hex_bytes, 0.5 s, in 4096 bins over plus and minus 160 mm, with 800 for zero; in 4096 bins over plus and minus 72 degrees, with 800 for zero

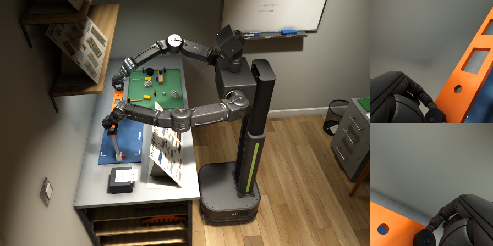R -425 1133 1498, -1 100 0, -97 -1 26, 12, tips 10 22 104, 15 56 105, 6 38 53, -9 36 47, -18 35 43. L -404 1133 1141, 0 100 0, 95 0 -33, 11, tips 18 -24 104, 14 -56 105, 6 -38 53, -8 -36 47, -18 -35 43. Base. Camera 1386, -1 69 72, 100 2 0

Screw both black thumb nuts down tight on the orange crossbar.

7FC8007FC800800800FFF8008008008008008008008008008008008008008008008247EE7FE8037FF7F9FFC8007FB8067FB7D6823800800800800800800800800800800800800
